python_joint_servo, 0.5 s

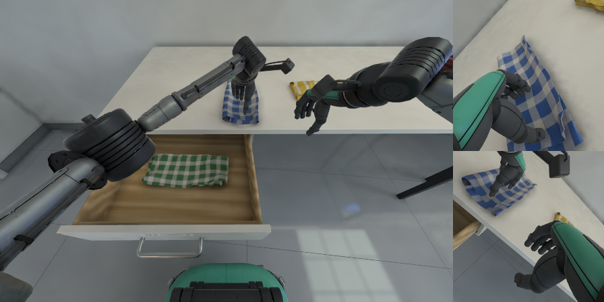R joints 65 66 -40 127 56 -79 43, 533 -221 866, 5 0 -100, 99 14 5, 50, tips 15 14 124, 21 79 125, 4 79 125, -13 79 122, -28 82 109. L joints 90 -2 -64 57 33 -78 49, 698 -70 814, -1 1 -100, -100 4 1, 70, tips 15 -4 124, 21 -89 126, 4 -89 125, -12 -90 122, -28 -91 108. Torso joints 128. Base. Head 0 35. Camera 210 0 1151, 61 0 -79, 0 -100 0
right.servo_j([1.135, 1.153, -0.691, 2.212, 0.982, -1.379, 0.742])
right.gripper.move(0.050)
right.move_thumb(0.015, 0.014, 0.124)
right.move_index(0.021, 0.079, 0.125)
right.move_middle(0.004, 0.079, 0.125)
right.move_ring(-0.013, 0.079, 0.122)
right.move_little(-0.028, 0.082, 0.109)
left.servo_j([1.568, -0.033, -1.111, 0.991, 0.575, -1.358, 0.860])
left.gripper.move(0.070)
left.move_thumb(0.015, -0.004, 0.124)
left.move_index(0.021, -0.089, 0.126)
left.move_middle(0.004, -0.089, 0.125)
left.move_ring(-0.012, -0.090, 0.122)
left.move_little(-0.028, -0.091, 0.108)
torso.move(0.128)
base.move(0.000, 0.000, 0.000)
head.move(-0.001, 0.618)

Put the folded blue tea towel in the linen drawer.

right.move_ring(-0.013, 0.080, 0.122)
left.servo_j([1.560, -0.036, -1.114, 0.985, 0.566, -1.345, 0.866])
left.move_ring(-0.012, -0.089, 0.122)
